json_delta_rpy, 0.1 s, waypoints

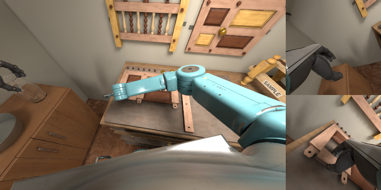R 480 10 43, 1 1 -100, 93 -36 0, 34, tips 15 23 124, 21 72 125, 4 73 125. L 470 421 286, 21 2 -98, -97 -10 -21, 54, tips 15 -12 125, 21 -81 126, 4 -82 125. Base. Head -11 55. Camera 115 -14 567, 56 -11 -82, -20 -98 0

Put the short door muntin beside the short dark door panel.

{"right": {"position": {"x": 47.0, "y": -17.5, "z": 0.0}, "rotation": {"roll": 0.0, "pitch": 0.0, "yaw": -0.1}, "grip": 0.21, "thumb": {"thumb_x": 3.0, "thumb_y": 30.9, "thumb_z": -11.0}, "index": {"index_x": -0.7, "index_y": -22.6, "index_z": -6.9}, "middle": {"middle_x": 0.3, "middle_y": -11.5, "middle_z": -3.7}}, "left": {"position": {"x": 0.1, "y": -0.5, "z": 0.3}, "rotation": {"roll": 0.1, "pitch": 0.2, "yaw": 0.2}, "thumb": {"thumb_x": 0.0, "thumb_y": 0.8, "thumb_z": 0.0}, "index": {"index_x": 0.0, "index_y": -0.7, "index_z": 0.0}, "middle": {"middle_x": -0.9, "middle_y": -0.5, "middle_z": -0.1}}, "base": {"forward": 0.0, "left": 0.2, "turn_left": 0.0}, "head": {"pan": 0.2, "tilt": 0.0}}
